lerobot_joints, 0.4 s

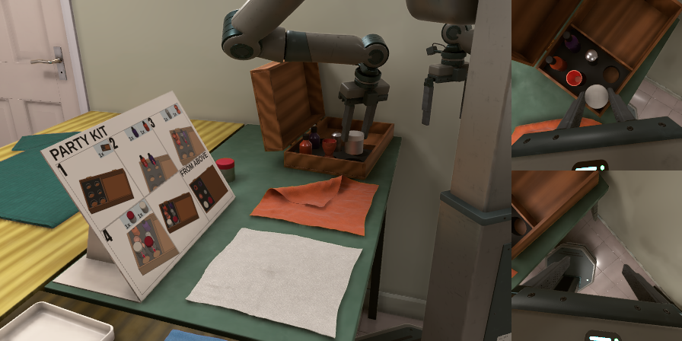R joints 1 27 -23 128 28 -115 38, 372 -240 130, 0 0 -100, 0 -100 0, 128. L joints 54 25 -108 126 30 -90 110, 374 71 115, 26 0 -97, 1 -100 0, 53. Torso joints 945. Base. Camera -759 732 558, 88 -28 -39, -31 -95 -3
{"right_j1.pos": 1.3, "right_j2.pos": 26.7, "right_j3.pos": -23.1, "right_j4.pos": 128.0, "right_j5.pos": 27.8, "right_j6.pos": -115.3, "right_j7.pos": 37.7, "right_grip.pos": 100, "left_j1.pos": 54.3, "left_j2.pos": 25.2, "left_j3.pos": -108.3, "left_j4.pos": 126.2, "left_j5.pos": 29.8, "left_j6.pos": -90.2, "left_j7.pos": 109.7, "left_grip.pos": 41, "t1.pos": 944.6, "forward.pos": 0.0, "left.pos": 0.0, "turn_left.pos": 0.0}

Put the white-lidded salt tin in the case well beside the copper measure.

{"right_j1.pos": 1.3, "right_j2.pos": 26.7, "right_j3.pos": -23.1, "right_j4.pos": 127.9, "right_j5.pos": 27.8, "right_j6.pos": -115.2, "right_j7.pos": 37.6, "right_grip.pos": 100, "left_j1.pos": 52.0, "left_j2.pos": 25.2, "left_j3.pos": -109.2, "left_j4.pos": 122.4, "left_j5.pos": 27.2, "left_j6.pos": -87.3, "left_j7.pos": 108.6, "left_grip.pos": 33, "t1.pos": 944.7, "forward.pos": 0.0, "left.pos": 0.0, "turn_left.pos": 0.0}
